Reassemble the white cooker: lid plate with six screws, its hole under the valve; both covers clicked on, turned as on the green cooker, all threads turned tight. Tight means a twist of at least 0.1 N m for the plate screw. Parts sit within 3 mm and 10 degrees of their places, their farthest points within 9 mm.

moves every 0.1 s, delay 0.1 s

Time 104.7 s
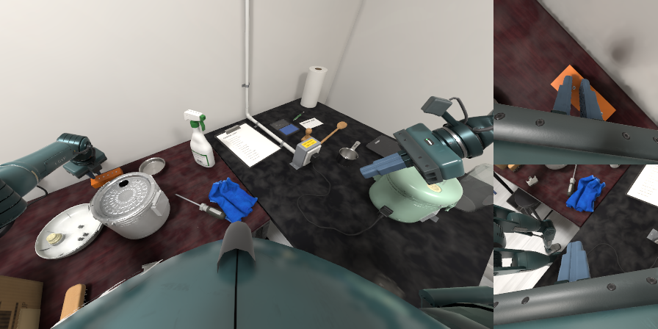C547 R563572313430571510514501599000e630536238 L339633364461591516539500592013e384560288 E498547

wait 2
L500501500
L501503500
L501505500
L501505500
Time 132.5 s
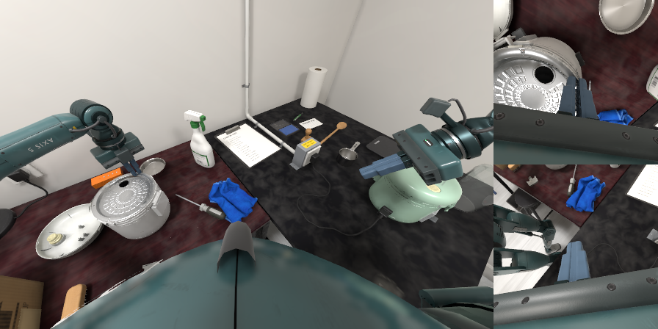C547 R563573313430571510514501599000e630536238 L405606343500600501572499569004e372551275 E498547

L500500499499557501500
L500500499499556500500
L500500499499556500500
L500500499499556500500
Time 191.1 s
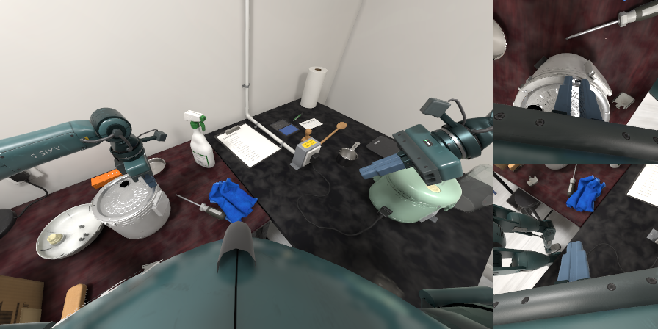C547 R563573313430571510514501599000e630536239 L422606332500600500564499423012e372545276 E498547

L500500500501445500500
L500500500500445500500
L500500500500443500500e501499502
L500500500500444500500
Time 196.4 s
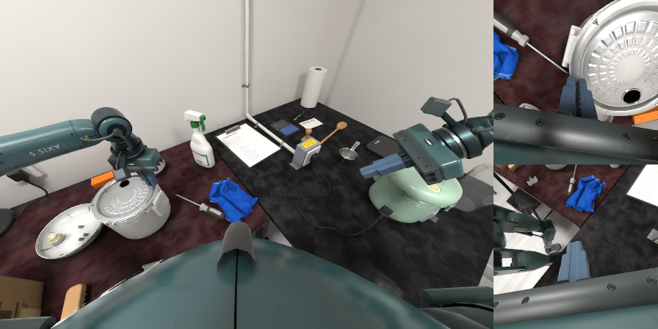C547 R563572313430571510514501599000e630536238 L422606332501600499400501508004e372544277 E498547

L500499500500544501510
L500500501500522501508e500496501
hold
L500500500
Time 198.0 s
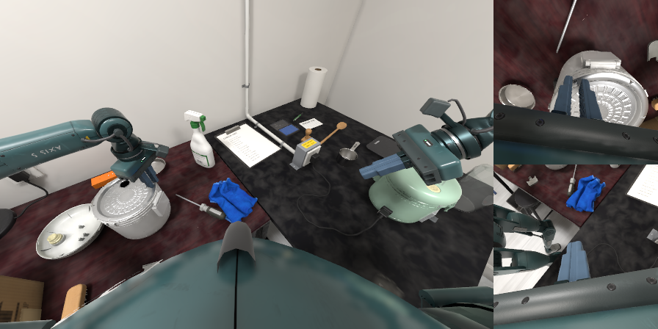C547 R563573313430571510514501599000e630536238 L422606332500600500485500401012e372545277 E498547

L500500500500444499500
L500500500500445499500
L500500500500445500500e499499499
L500500500501445500500
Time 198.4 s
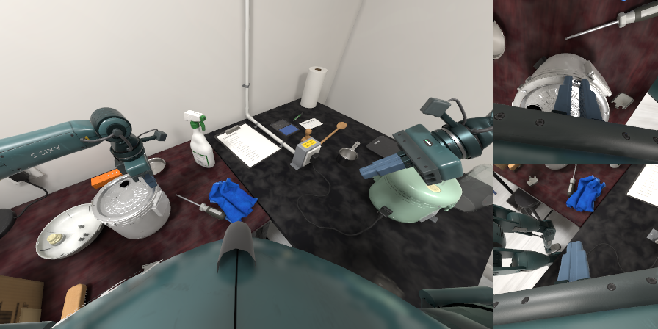C547 R563573313430571510514501599000e630536238 L422606332501600500564499423012e372546276 E498547

L500500500501444500500
L500500500500443500500
L500500500500444500500
L500500500500444500500e500500500
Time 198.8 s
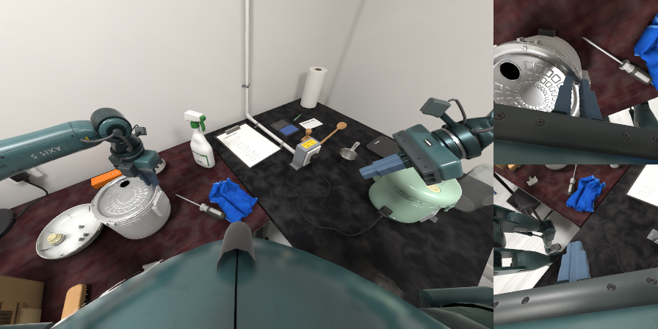C547 R563573313430571510514501599000e630536239 L422606332500600500600500497012e372546276 E498547

L500500500500445500500
L500500500501445500500
L500500500501445500500
L500500500500444500500
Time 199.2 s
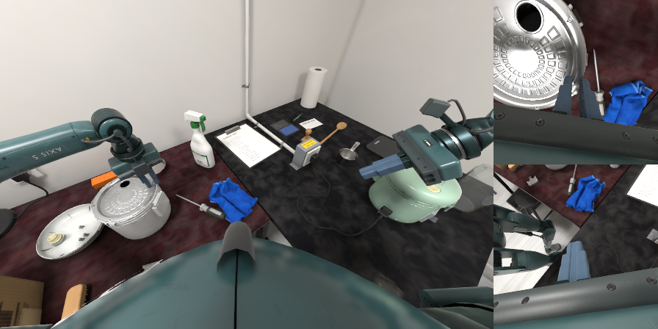C547 R563573313430571510514501599000e630536239 L422606332500600500570500571012e372547276 E498547

L500500500500444500500e500498501
L500500500500444500500
L500500500501444500500
L501500500501444500500
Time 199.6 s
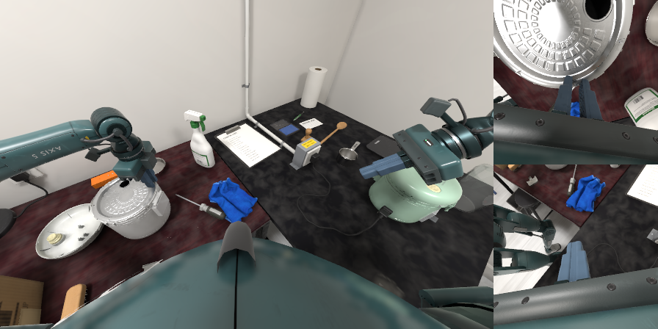C547 R563572313430571510514501599000e630536239 L422606332500600500493500600012e372547276 E498547

L500500500500457499500
L500500500500479499500
L500500500500495500500
L500500500
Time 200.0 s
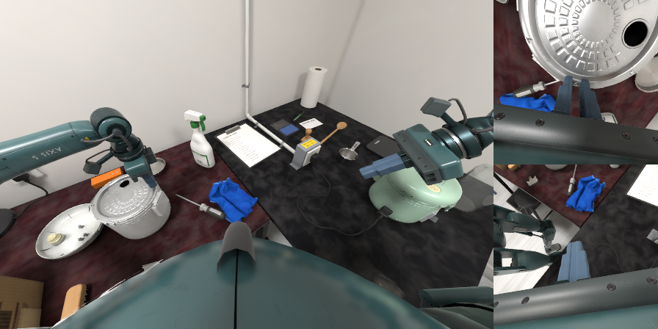C547 R563572313430571510514501599000e630536239 L422606332501600500446500584012e372548276 E498547

hold
L500500500500500500488
hold
hold
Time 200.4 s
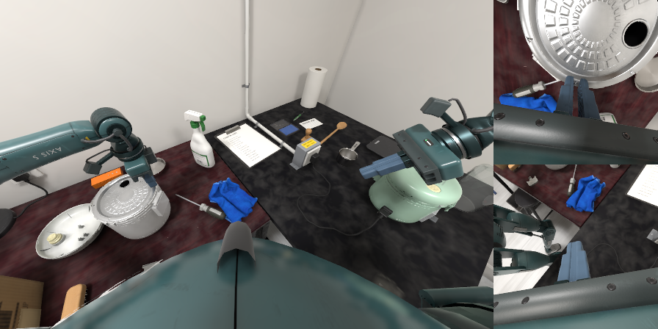C547 R563572313430571510514501599000e630536239 L422606332500600500446500584005e372548276 E498547

L500500500
L500500500500513500500
L500500500500535500500
L500500500500550500500
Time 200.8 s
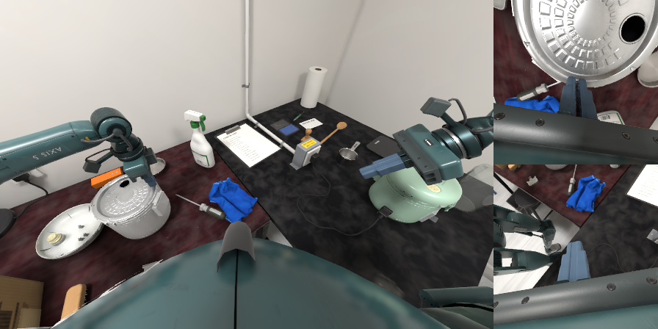C547 R563572313430571510514501599000e630536239 L422606332501600500459500591004e372548276 E498547

L500500500500556501500e500496501
L500500500499556501500
L500500499499556500500
L500500499499556500500
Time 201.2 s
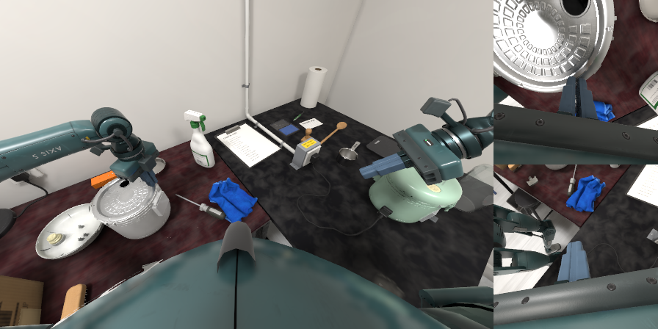C547 R563572313430571510514501599000e630536239 L422606332500600500538500592004e372547276 E498547

L500500499500556500500
L500500500500556500500
L500500500500557500500e501496502
L500500499499556501500
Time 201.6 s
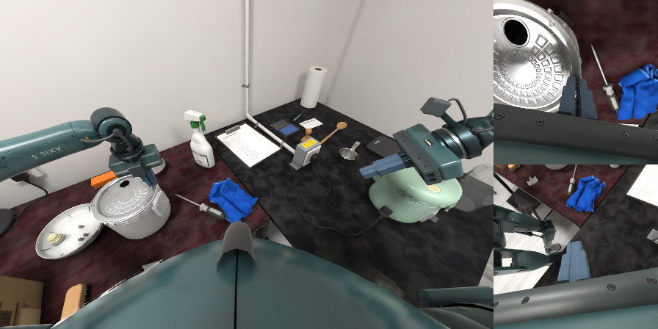C547 R563572313430571510514501599000e630536239 L422606332501600500594499533004e372547276 E498547

L500500499500556501500
L499500499500556500500
L499500499499557500500
L499500500499556501500
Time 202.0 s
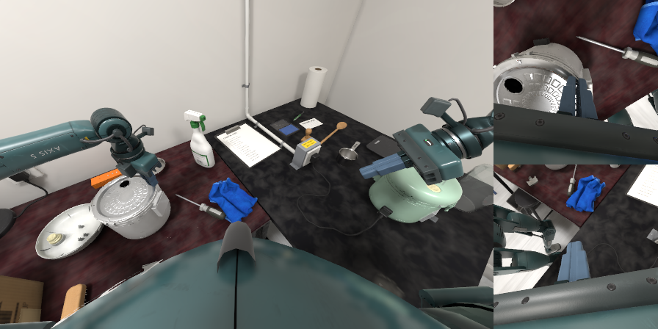C547 R563572313430571510514501599000e630536239 L423606332501600500588500452004e372545276 E498547

L499500500499556501500
L499500500499557500500e500495501
L499500500500557500500
L499500500500555501500
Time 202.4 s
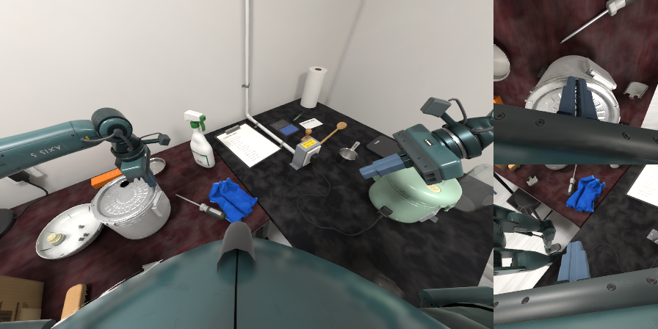C547 R563573313430571510514501599000e630536239 L423606332501600500523499403004e372545277 E498547

L499500500500556501500
L499500500499557500500
L499500500499557500500
L499500501500556501500
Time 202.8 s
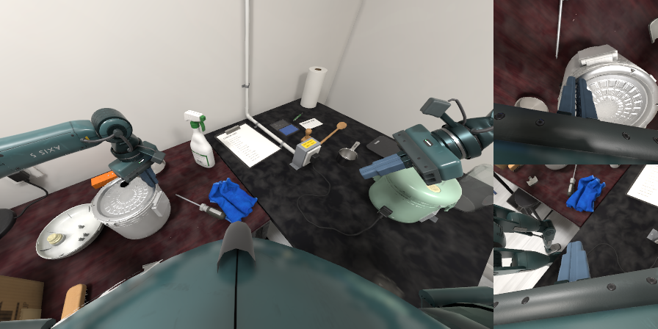C547 R563573313430571510514501599000e630536239 L423606331501600500443500418004e372544277 E498547

L499500501500556501500
L499500501500556500500e500494501
L499500501500556500500
L499500501500556501500
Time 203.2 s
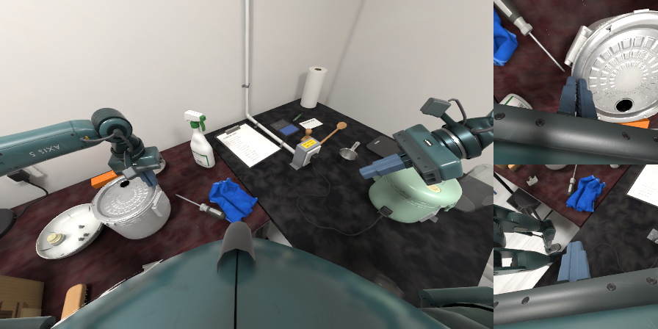C547 R563573313430571510514501599000e630536239 L423606331501600500401501487004e372543277 E498547

L499500501500556501500
L499500501500543500510
L499499501500522500508
L500500500
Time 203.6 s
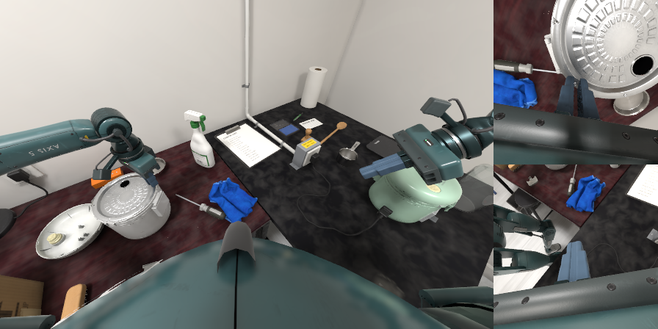C547 R563572313430571510514501599000e630536239 L422606332501600499416501554012e372543277 E498547

hold
L501500500501487500500
L500500500501465500500
L500500500500450500500
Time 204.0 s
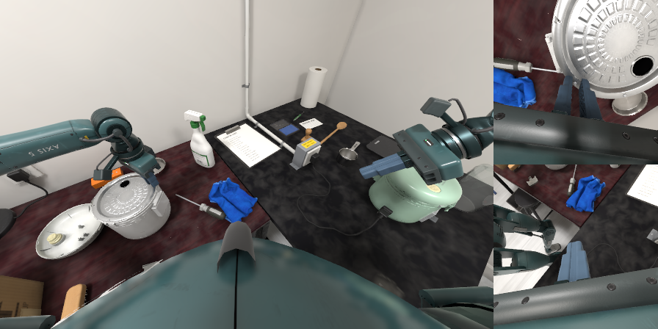C547 R563572313430571510514501599000e630536239 L422606332501600500409500542012e372543277 E498547

L500500500500445500500
L500500500500444500500e499499499
L500500500500445500500
L500500500501444500500
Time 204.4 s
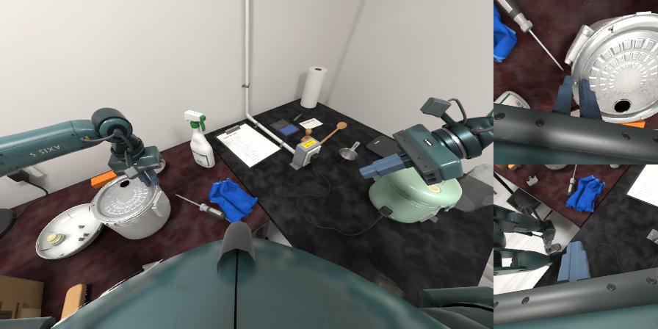C547 R563573313430571510514501599000e630536239 L422606332500600500407500463012e372544277 E498547

L500500500501443500500
L500500500501443499500
L500500500500445499500e500499500
L500500500500445500500
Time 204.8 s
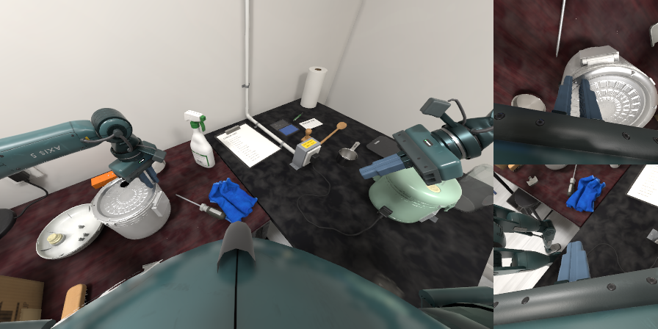C547 R563573313430571510514501599000e630536239 L422606332500600500466500406012e372545277 E498547

L500500500501445500500
L500500500501444500500
L500500500500444500500
L500500500500444500500
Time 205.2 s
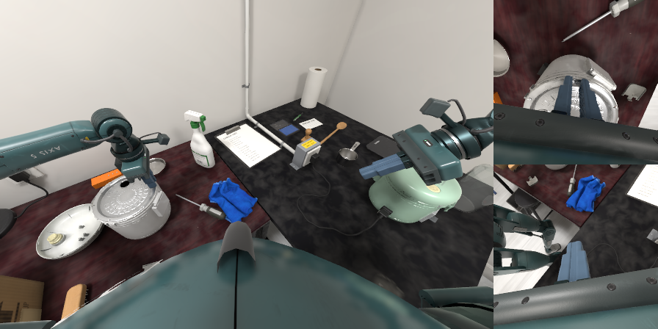C547 R563573313430571510514501599000e630536239 L422606332500600500547500412012e372545276 E498547

L500500500501445500500e500500500
L500500500501444500500
L500500500500444500500
L500500500500444500500
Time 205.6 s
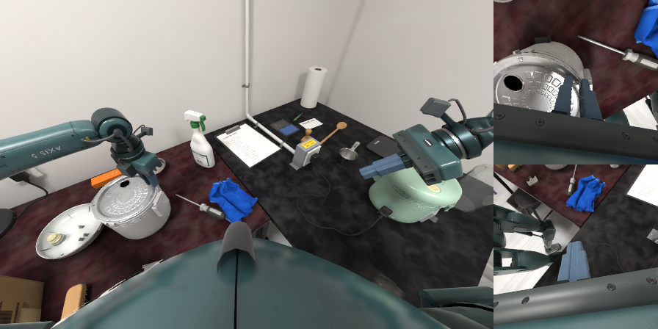C547 R563573313430571510514501599000e630536239 L422606332500600500597500475012e372546277 E498547

L500500500501443500500e500499500
L500500500501445500500
L500500500501444499500
L500500500500445499500
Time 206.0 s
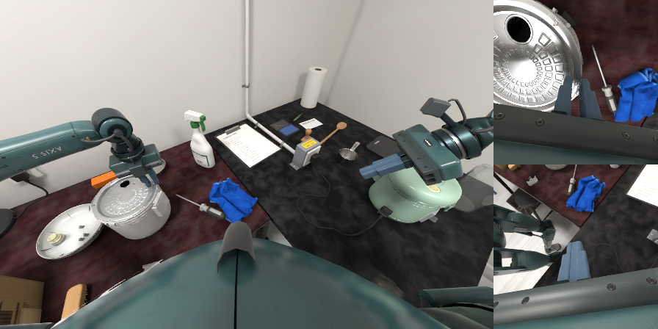C547 R563573313430571510514501599000e630536239 L422606332500600500583500556012e372546277 E498547

L500500500500445500500
L500500500500444500500e500501500
L501500500501444500500
L500500500500444500500
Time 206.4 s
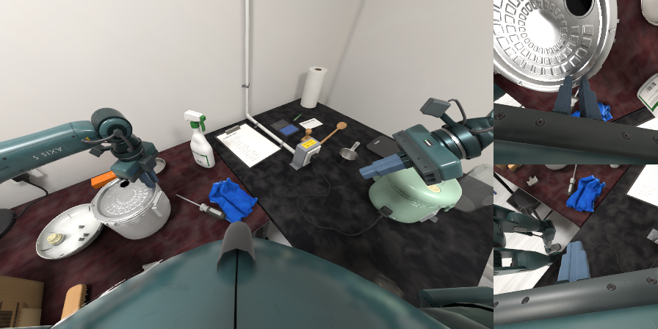C547 R563573313430571510514501599000e630536239 L422606332500600500515500599012e372547276 E498547

L500500500500444500500e500501500
L500500500500457500500
L500500500500478500500
hold
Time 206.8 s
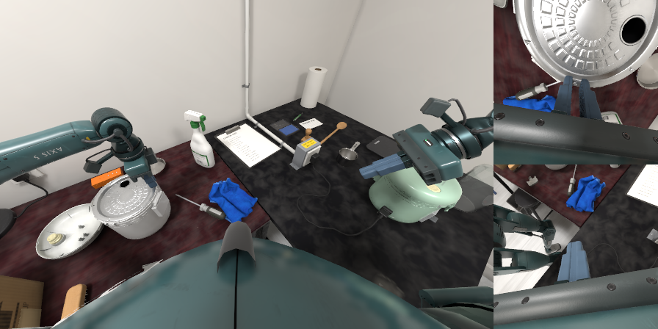C547 R563573313430571510514501599000e630536239 L422606332500600500448500585012e372548276 E498547

hold
L500500499
L500500498
hold
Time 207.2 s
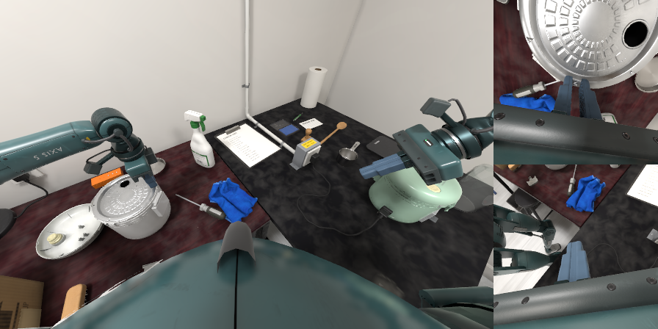C547 R563573313430571510514501599000e630536239 L422606331500600500446500584012e372548276 E498547

hold
hold
L500500500500500500488
hold
hold
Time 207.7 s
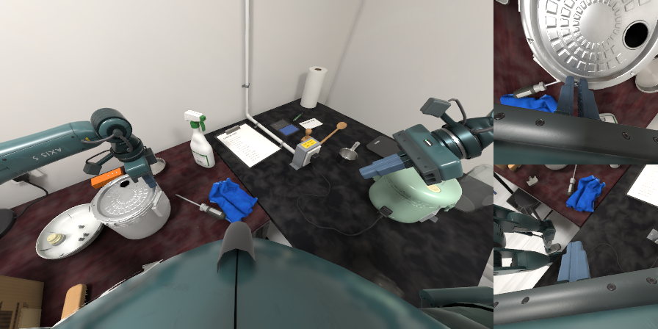C547 R563573313430571510514501599000e630536239 L422606331500600500446500584005e372548276 E498547

hold
L500500500500513500500
L500500500500535500500
L500500500500550500500
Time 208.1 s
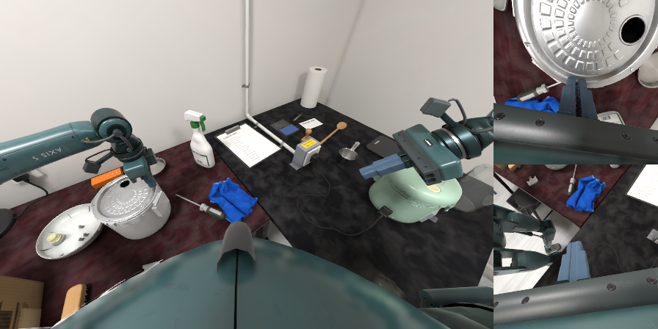C547 R563573313430571510514501599000e630536239 L422606331500600500459500591004e372548276 E498547

L500500499499555500500
L500500499499557500500e500496501
L500500499500556500500
L500500499500556500500
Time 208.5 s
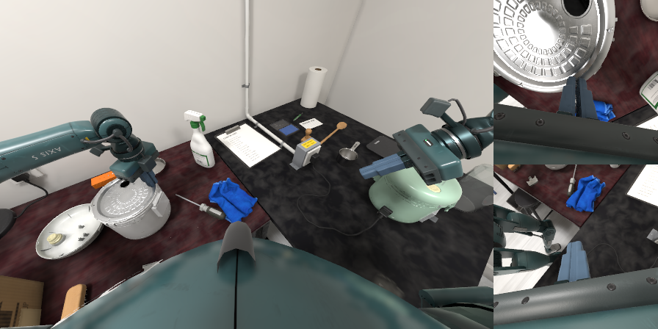C547 R563573313430571510514501599000e630536238 L422606331501600500539500592004e372547276 E498547

L499500500500556501500
L499500500499556501500
L499500500499556501500
L499500500500556500500e499494500
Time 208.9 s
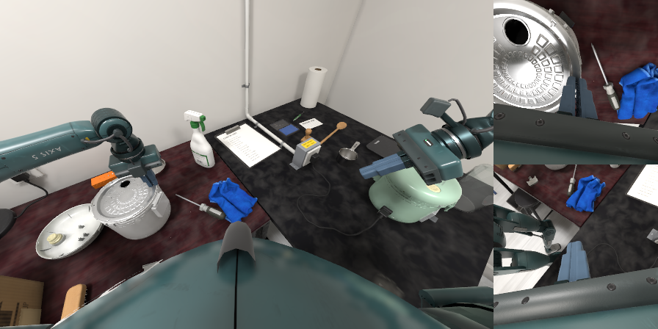C547 R563573313430571510514501599000e630536238 L423606331500600500595500533004e372547276 E498547

L498500499500556500500
L498500499500555501500
L498500499500556501500
L498500500499557501500
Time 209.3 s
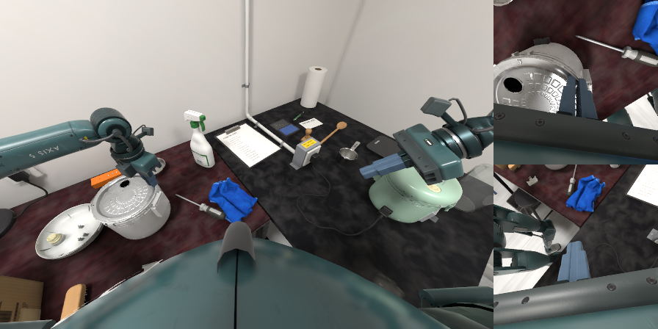C547 R563572313430571510514501599000e630536238 L423606331501600500588500452004e371545276 E498547

L498500500499556501500
L498501500500556501500
L498501500500556501500
L498500501500555501500
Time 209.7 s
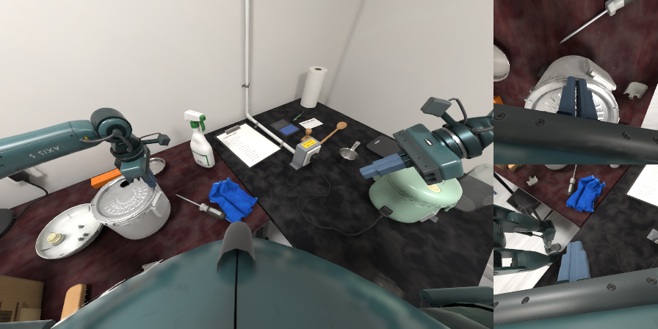C547 R563572313430571510514501599000e630536239 L423606331501600500522500402004e371545276 E498547

L498500501499555501500e500496501
L498500501500556501500
L498500501500556500500
L498500501500556500500
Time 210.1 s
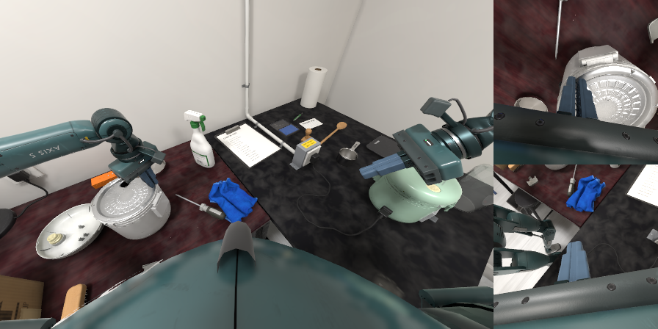C547 R563573313430571510514501599000e630536239 L423606331500600500443500418004e371544277 E498547

L498500501500556501500
L498500501500556501500
L499500500499556501500e500496501
L498500500499556501500
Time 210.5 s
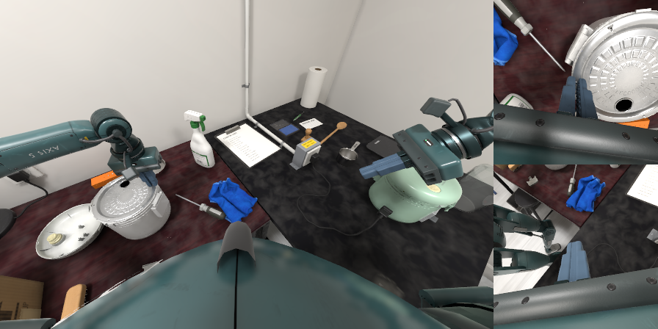C547 R563573313430571510514501599000e630536239 L423606331501600500401501488004e371544276 E498547

L498500500500556501500
L498500500500543501500
L498500500500521501500
hold
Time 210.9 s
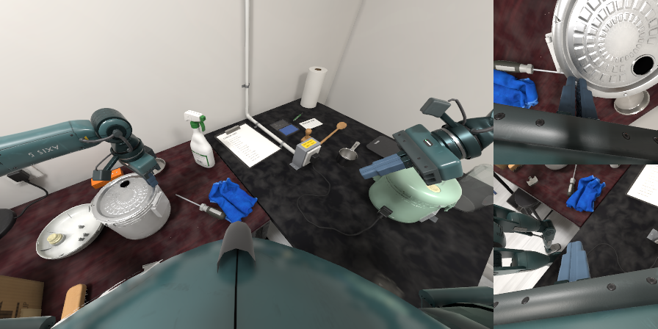C547 R563573313430571510514501599000e630536239 L423606331501600500416500554004e371543277 E498547

hold
L498500500500499500510
L498500500500499500509
hold
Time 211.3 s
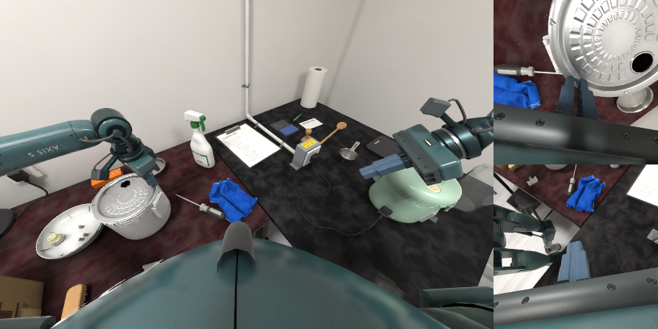C547 R563573313430571510514501599000e630536239 L422606331501600500417500556011e371543277 E498547

hold
L500500500500496500500
L500499500500478500500
L500499500500457500500
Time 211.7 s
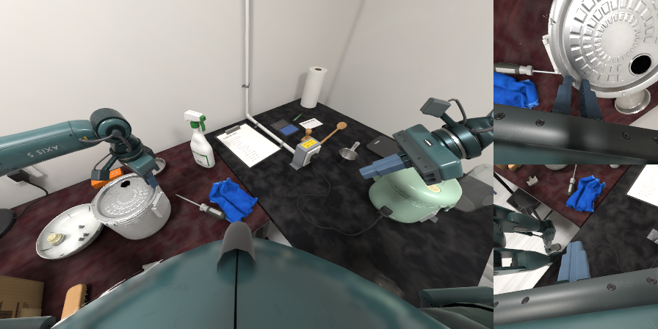C547 R563573313430571510514501599000e630536239 L422606331500600500413500550013e371543276 E498547

L501498501500448500500e500497501
L501498501501446500500
L500498500501446500500
L499498499500446500500
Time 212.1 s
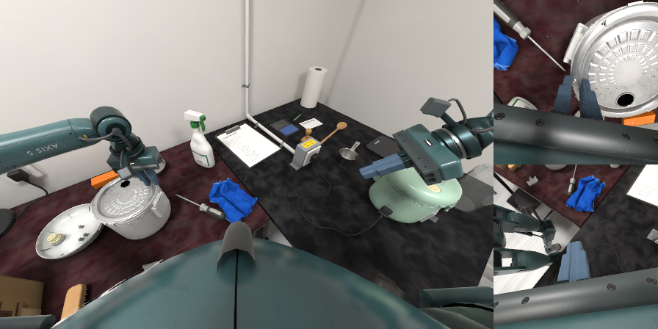C547 R563573313430571510514501599000e630536239 L423605331500600500403500475013e371543277 E498547

L500498500500445499500
L501498500501445499500
L500498500501446500500
L500498500500446500500e501498502
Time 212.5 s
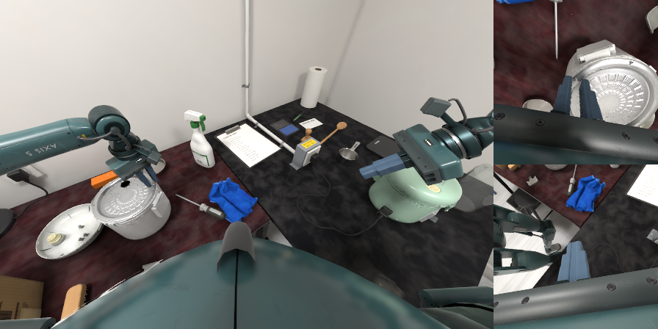C547 R563572313430571510514501599000e630536239 L422604331500600500452500412013e371544276 E498547

L500498500500446500500
L500498500500445500500
L500498500501445500500
L499497501501448499500
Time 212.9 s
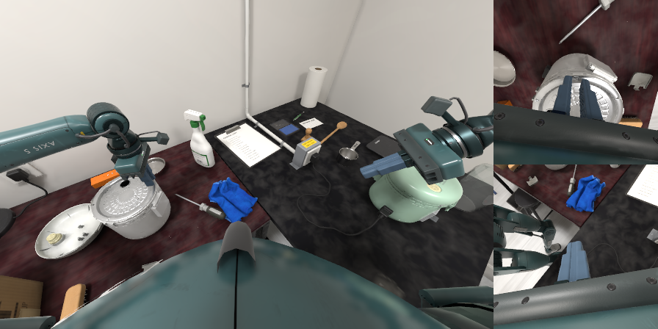C547 R563572313430571510514501599000e630536239 L422603331500600499530499405013e371543277 E498547

L496488502501461498500
L491481504502475498500
L487485507503481498500
L484494509504482499500
